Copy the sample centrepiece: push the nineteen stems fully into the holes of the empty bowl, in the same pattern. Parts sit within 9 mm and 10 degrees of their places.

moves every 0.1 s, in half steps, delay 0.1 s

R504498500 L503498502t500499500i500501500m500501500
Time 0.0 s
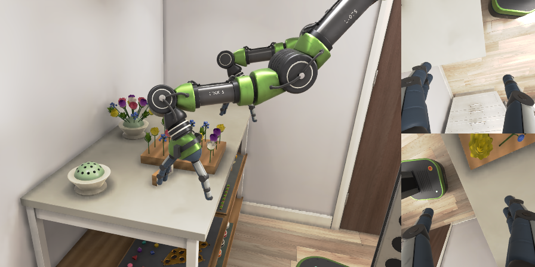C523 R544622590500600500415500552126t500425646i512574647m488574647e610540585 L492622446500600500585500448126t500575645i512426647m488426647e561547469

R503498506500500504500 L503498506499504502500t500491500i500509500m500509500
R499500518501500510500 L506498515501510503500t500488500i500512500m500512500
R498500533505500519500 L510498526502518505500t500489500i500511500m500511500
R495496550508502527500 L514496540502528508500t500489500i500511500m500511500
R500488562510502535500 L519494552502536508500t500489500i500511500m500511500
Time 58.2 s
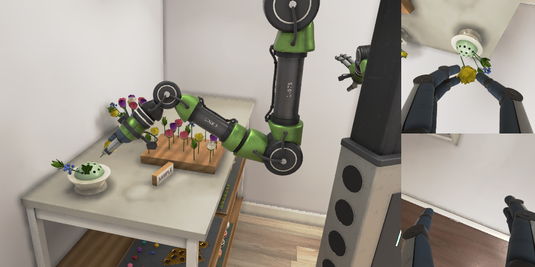C523 R658579613495522597461410518126t500425646i512574647m488574647e655601492 L436610473435565540469524408028t500523645i512478646m488479646e557601458

L494534490
L500520496
hold
hold
hold
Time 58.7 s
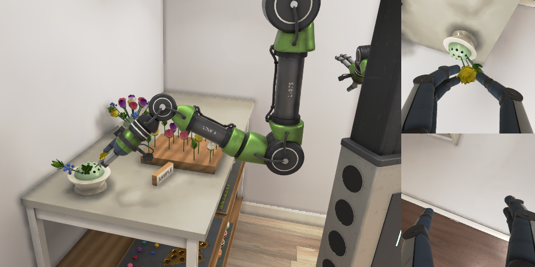C523 R658579613495522597461410518126t500425646i512574647m488574647e655601492 L435616472435565539471525408028t500523645i512478646m488479646e558601458

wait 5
L502506497
L503512495
L501518498500498500500
L497518501
L495516504
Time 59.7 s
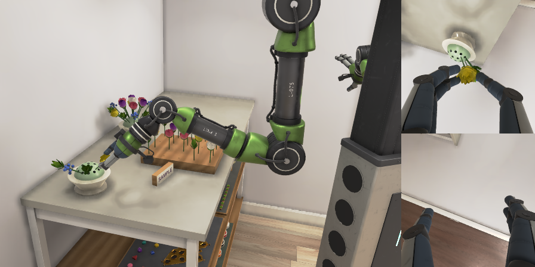C523 R658579613495522597461410518126t500425646i512574647m488574647e655601492 L435618472434565538471525408028t500523645i512478646m488479646e559601458

L493510505
L492508507t500493498m500504500
L492510507
L492512510
L490514510
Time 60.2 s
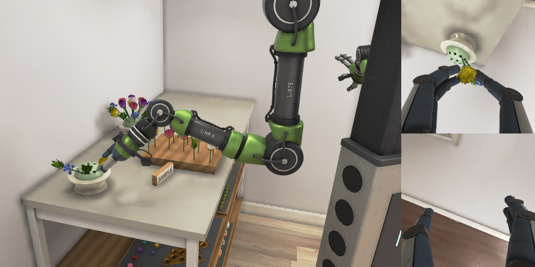C523 R658579613495522597461410518126t500425646i512574647m488574647e655601492 L433621473434565538471525407027t500523645i512477646m488479647e557601458

L489516512
L487516511
L491510509
hold
hold
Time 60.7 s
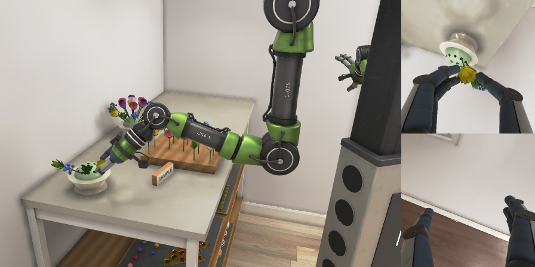C523 R658579613495522597461410518126t500425646i512574647m488574647e655601492 L430624476434565538472525408027t500523645i512477646m488479647e555601458

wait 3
Lt500495499i500503500m500504499
Lt500498500i500501500m500501500
Lt500501500i500499500m500499500
Lt500502500i500498500m500498500
L501500498t500503500i500496500m500496500
Lt500504500i500495500m500495500
Lt500507500i500493500m500491500
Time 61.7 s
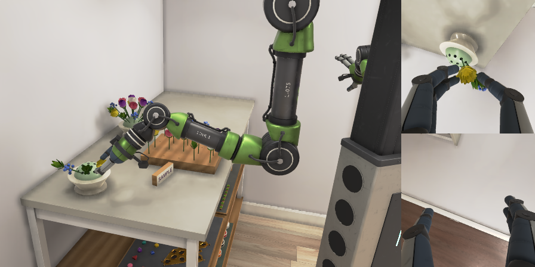C523 R658579613495522597461410518126t500425646i512574647m488574647e655601492 L430624476434565538471525408033t500526646i512475646m488476647e555601458

Li500496500
Li500497500m500495499
hold
L504496497
L511488492
L521478487
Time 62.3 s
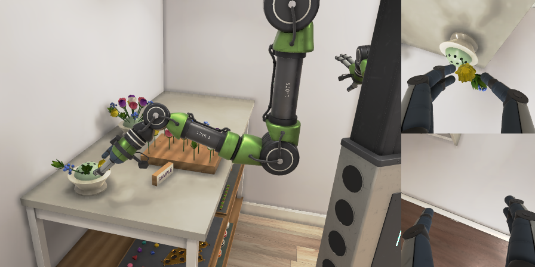C523 R658579613495522597461410518126t500425646i512574647m488574647e655601492 L430624476434565538471525408046t500532646i512469646m488469646e555601458

L530464483
L533456486500502500500
L532454504497506496500
L530458528495512493500
L528466561492518486500
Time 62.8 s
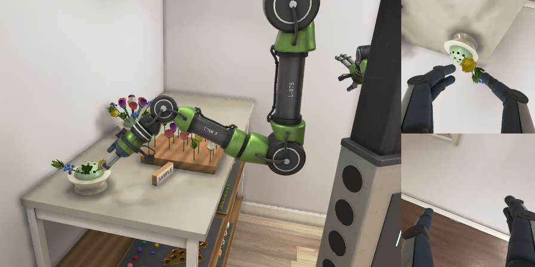C523 R658579613495522597462410518126t500425646i512574647m488574647e655601492 L437616475436566539470525408046t500532646i512469646m488469646e559601457

L529474587491524483500
L529484608489528478500
L529490617488532477500
L528494623489532475500
L528498623489532475500
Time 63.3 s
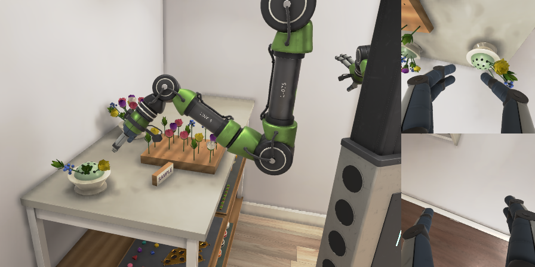C523 R658579613495522597461410518126t500425646i512574647m488574647e655601492 L443612496454578543456522413046t500532646i512469646m488469646e548601459

L527500625489532475500
L527504625489534475500
L524504626488534477500
L524506626488532477500
L524508626488532477500
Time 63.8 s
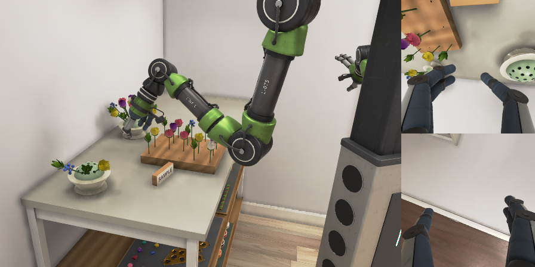C523 R658579613495522597461410518126t500425646i512574647m488574647e655601492 L449613521477587544441524423046t500532646i512469646m488469646e536599468

L524508626489532475500
L525510624489532475500
L524510626488530477500
L524512626489530478500
L524514626489530478500
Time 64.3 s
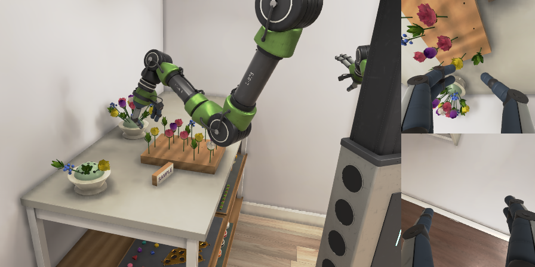C523 R658579613495522597461410518126t500425646i512574647m488574647e655601492 L455616552506593536428529437046t500532646i512469646m488469646e520591489

L525514619489530478500
L525514612491528479500
L521514599492524482500
L519516586493520484500
L517516569495516488500
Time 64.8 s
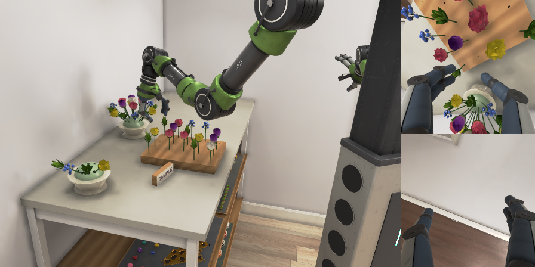C523 R658579613495522597461410518126t500425646i512574647m488574647e655601492 L461620577528593524421536451046t500532646i512469646m488469646e511577508

L516518554496514491500
L516524537
L515530522
L515532511500502500500
L513528505
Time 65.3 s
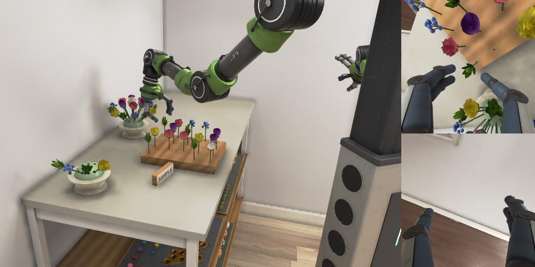C523 R658579613495522597461410518126t500425646i512574647m488574647e655601492 L464625588535592519420540456046t500532646i512469646m488469646e510571515

L509518500
L504508500
hold
hold
hold
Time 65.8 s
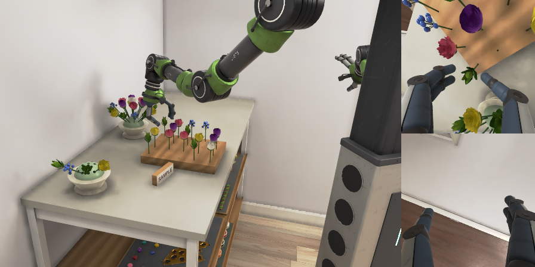C523 R658579613495522597461410518126t500425646i512574647m488574647e655601492 L465628588535592519419539456046t500532646i512469646m488469646e510571515

Lt500496500i500504500m500504500
L502498497t500495500i500505500m500505500
Lt500495500
Lt500495500i500505500m500505500
Lt500495500i500504500m500504500
Lt500495500i500504500m500504500
Lt500495500i500504500m500504500
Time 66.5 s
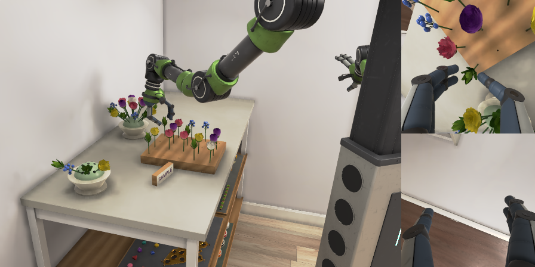C523 R658579613495522597461410518126t500425646i512574647m488574647e655601492 L465628588535592519419539456032t500525646i512476646m488475646e510571515

Lt500495500i500504500m500504500
Lt500495500i500504500m500504500
Lt500500499i500499500m500504500
Lt500501500m500504501
Lt500496499i500502499m500501500
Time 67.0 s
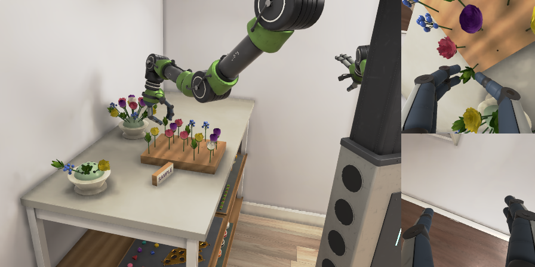C523 R658579613495522597461410518126t500425646i512574647m488574647e655601492 L465628588535592519419539456025t500521646i512478647m488480647e510571515

Lt500492498i500505499m500502499
Lt500493498i500504499m500501499
L501496498i500504499m500503498
L501482498i500505499
L501464498m500504499
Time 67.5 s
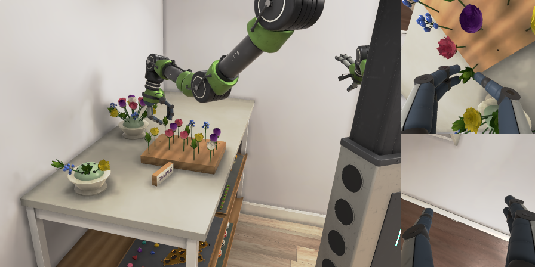C523 R658579613495522597461410518126t500425646i512574647m488574647e655601492 L465628588535592519419539456023t500519645i512478647m488480646e510571515

L501446498
L502438497
L495438493502500501500
L488444484503502502500
L473462467507504504500
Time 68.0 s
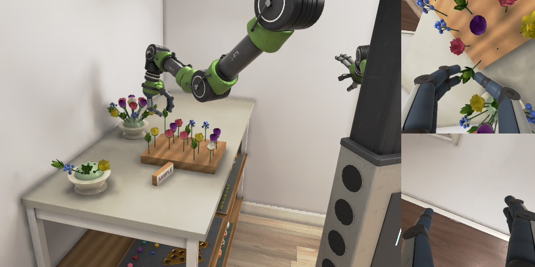C523 R658579613495522597461410518126t500425646i512574647m488574647e655601492 L465617588534592519419539456023t500519645i512478647m488480646e510571515

L458482447510506508500i500505499
L445502426514508512500t500495499m500504499
L436514409517510514500
L437522396518510517500
L440524389516510520500t500494498
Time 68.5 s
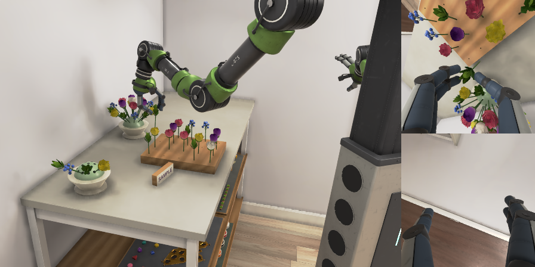C523 R658579613495522597461410518126t500425646i512574647m488574647e655601492 L453615574529592526414537465023t500520646i512478647m488480646e509580502

L448524384512510523500i500505499m500505499
L454524381511510525500
L462520378510508526500i500506498
L469518375509508528500
L476512374509506530500
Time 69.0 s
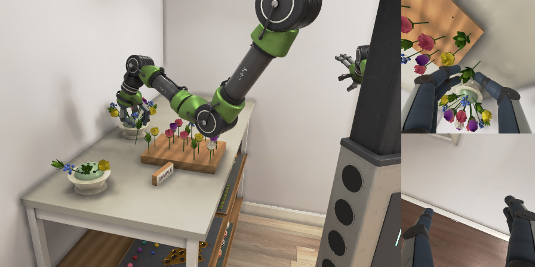C523 R658579613495522597461410518126t500425646i512574647m488574647e655601492 L442621549514593534406524474023t500519645i512478647m488480647e517592482

L482508371506506531500m500505498
L490500371505506532500t500493498
L497496370502504533500i500505499
L506488370499502534500
L514484373497502535500
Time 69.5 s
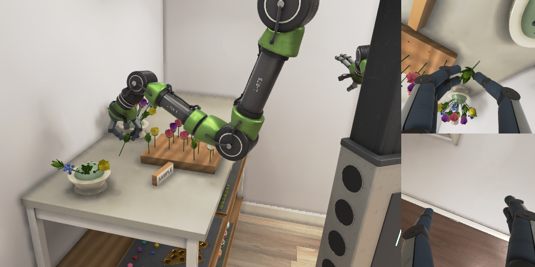C523 R658579613495522597461410518126t500425646i512574647m488574647e655601492 L438622520493592538402501479023t500519645i512479646m488480646e534599466

L519478380497500535500
L522478391496500532500
L522478407493498528500
L522480423494498524500
L522484436493496521500
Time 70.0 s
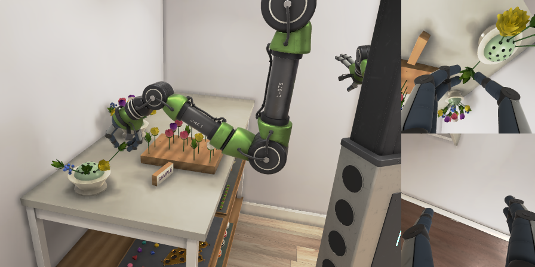C523 R658579613495522597462410518126t500425646i512574647m488574647e655601492 L441617496471589535405477480023t500519645i512478646m488480646e554601458

L520490447495498518500
L515500460496498511500
L509508475498498508500
L507510488
L503506495
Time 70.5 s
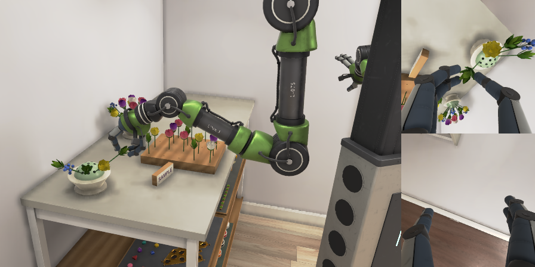C523 R658579613495522597462410518126t500425646i512574647m488574647e655601492 L444616487461587532408467479023t500519645i512478646m488480646e562600456

hold
hold
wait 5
L497498498
L490498497
L485502498
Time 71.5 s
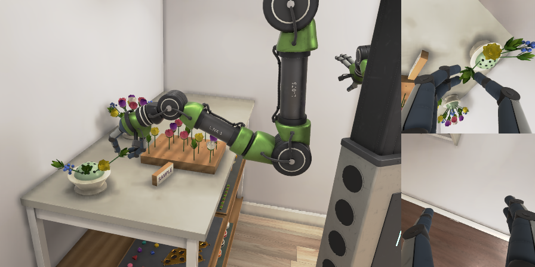C523 R658579613495522597462410518126t500425646i512574647m488574647e655601492 L444617486461586531408466479023t500519645i512478646m488480646e563600456

L484508500
L485510503
L487510502
L490510501
L490510501
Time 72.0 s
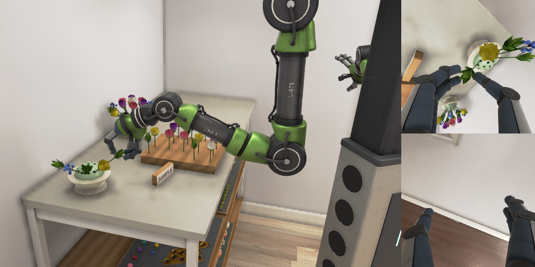C523 R658579613495522597461410518126t500425646i512574647m488574647e655601492 L441619487461587531408466479023t500519645i512478646m488480646e560600457

L487512502
L485514503
L482514504
L483516502
L488510500
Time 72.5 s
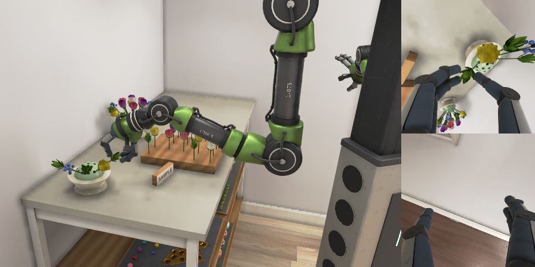C523 R658579613495522597461410518126t500425646i512574647m488574647e655601492 L437622488461587531408466479023t500519645i512478646m488480646e557601457

hold
L498500499
hold
hold
hold
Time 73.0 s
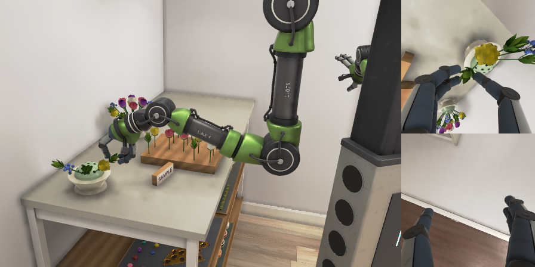C523 R658579613495522597462410518126t500425646i512574647m488574647e655601492 L436623488461586531408466479023t500519645i512478646m488480646e556601457

hold
Lt500496499i500505499m500504499
Lt500499500i500502500m500501500
Lt500501500i500499500m500499500
Lt500502500i500498500m500498500
L501500498t500503500i500496500m500497500
Lt500504500i500496500m500495500
Lt500511500i500491500m500490500
Li500494500m500492500
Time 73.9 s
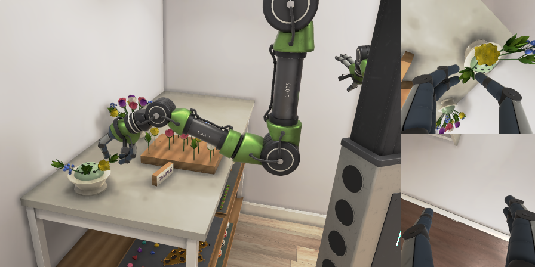C523 R658579613495522597461410518126t500425646i512574647m488574647e655601492 L436623488461586531408466479030t500523646i512475647m488477646e556601457

hold
hold
L502496497
L508484493
L513470489
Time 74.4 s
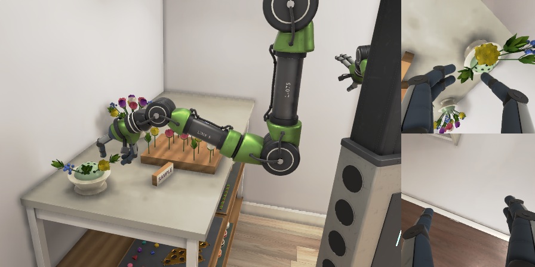C523 R658579613495522597461410518126t500425646i512574647m488574647e655601492 L436622488461586531408466479046t500532646i512469647m488469647e556601457

L518462487
L520462493501500498500
L523468513500498491500
L526478535502496485500
L532486561502494480500
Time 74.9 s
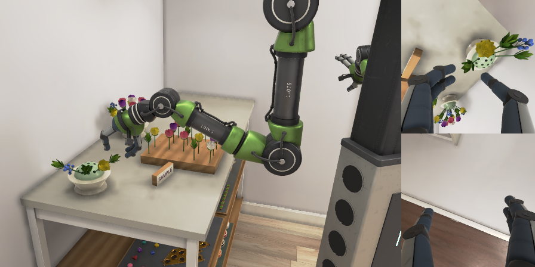C523 R658579613495522597462410518126t500425646i512574647m488574647e655601492 L441615489464588531407470478046t500532646i512469647m488469647e556601457

L539492579503492474500
L545498596501490469500
L551500606503490465500
L554504613503490463500
L555506615503488463500
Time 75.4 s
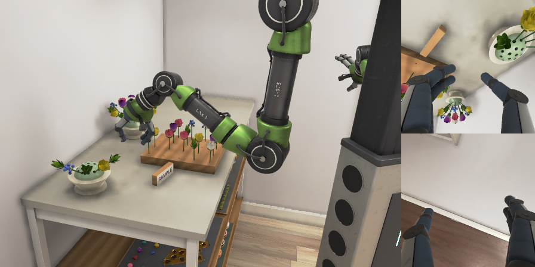C523 R658579613495522597461410518126t500425646i512574647m488574647e655601492 L451615510482594531405492471046t500532646i512469647m488469647e546601461

L554508617503488463500
L554510617503488463500
L553512614503490463500
L552514609503490465500
L548514600504490468500
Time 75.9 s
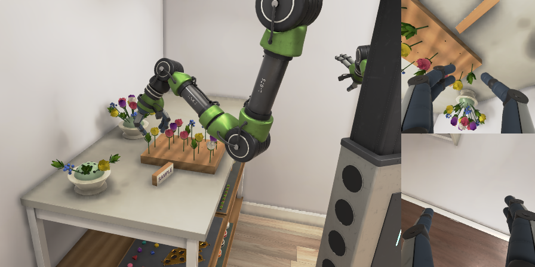C523 R658579613495522597461410518126t500425646i512574647m488574647e655601492 L463618536506595531409518462046t500532646i512469647m488469647e534598473

L541516587504492472500
L534516571503494479500
L528520557503496483500
L522526539501496489500
L518534526
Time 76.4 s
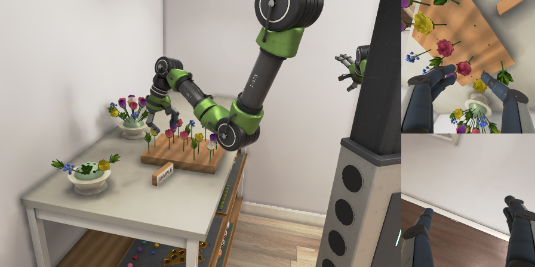C523 R658579613495522597461410518126t500425646i512574647m488574647e655601492 L471623552520592533416533458046t500532646i512469647m488469647e529596481

L512534516
L508530511
L506518506
hold
hold
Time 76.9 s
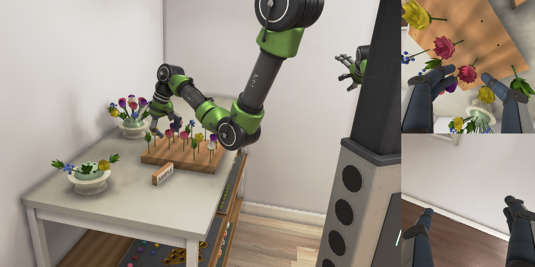C523 R658579613495522597461410518126t500425646i512574647m488574647e655601492 L472628555520592534416534458046t500532646i512469647m488469647e530596481

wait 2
Lt500495500i500505500m500505500
hold
Lt500495500i500505500m500505500
Lt500494500i500505500m500505500
Lt500494500i500505500m500505500
Lt500494500i500505500m500505500
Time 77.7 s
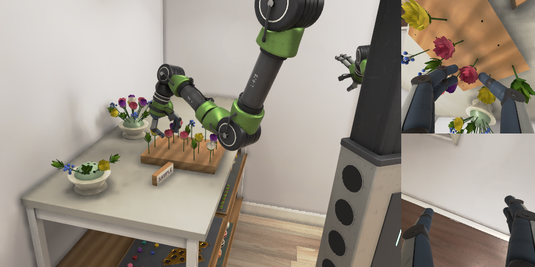C523 R658579613495522597461410518126t500425646i512574647m488574647e655601492 L472628555520592534416534458034t500526646i512475647m488475647e530596481

Lt500500499i500501500m500505500
Lm500505500
Lt500495499i500504499m500501500
Lt500490498i500506498m500502499
L501490498i500507498m500502499
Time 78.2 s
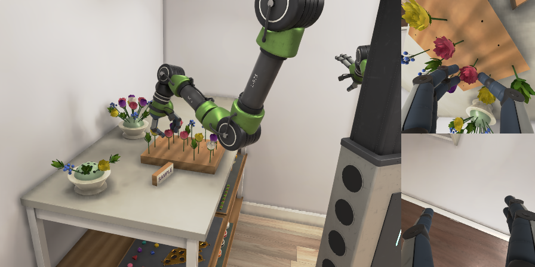C523 R658579613495522597461410518126t500425646i512574647m488574647e655601492 L473628555520592534416534458031t500526645i512475647m488479647e530596481

L499474497m500504498
L499454497i500508498m500505498
L499442497
L496442491
L486448481503500499500
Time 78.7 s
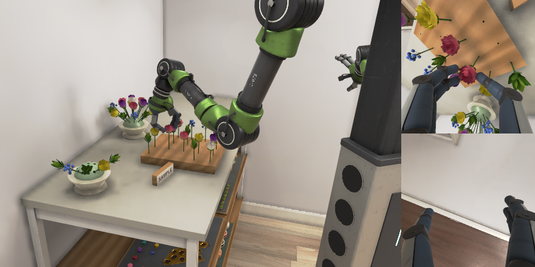C523 R658579613495522597461410518126t500425646i512574647m488574647e655601492 L472621555520592534416534458029t500523646i512475647m488478646e529595483

L471456461505498496500
L454460438507496495500
L438462418510492494500
L427462405512492495500
L422464397514492496500
